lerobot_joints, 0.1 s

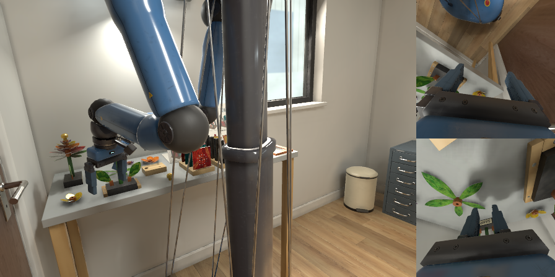R joints -16 4 87 16 -66 -33, 526 -29 57, 35 36 -86, -72 69 0, 30. L joints -9 -33 133 -2 -90 9, 272 190 112, 18 0 -98, 0 100 0, 94. Torso joints 832. Base. Camera -355 595 393, 51 -83 -23, -86 -52 -6
{"right_j1.pos": -16.0, "right_j2.pos": 4.4, "right_j3.pos": 87.4, "right_j4.pos": 15.9, "right_j5.pos": -65.9, "right_j6.pos": -33.2, "right_grip.pos": 32, "left_j1.pos": -9.5, "left_j2.pos": -32.7, "left_j3.pos": 133.1, "left_j4.pos": -1.5, "left_j5.pos": -90.4, "left_j6.pos": 9.2, "left_grip.pos": 100, "t1.pos": 832.1, "forward.pos": 0.0, "left.pos": 0.0, "turn_left.pos": 0.0}

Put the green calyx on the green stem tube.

{"right_j1.pos": -15.5, "right_j2.pos": 4.8, "right_j3.pos": 87.2, "right_j4.pos": 16.2, "right_j5.pos": -66.3, "right_j6.pos": -33.7, "right_grip.pos": 32, "left_j1.pos": -9.5, "left_j2.pos": -32.7, "left_j3.pos": 133.1, "left_j4.pos": -1.5, "left_j5.pos": -90.4, "left_j6.pos": 9.2, "left_grip.pos": 100, "t1.pos": 832.2, "forward.pos": 0.2, "left.pos": -0.1, "turn_left.pos": 0.0}
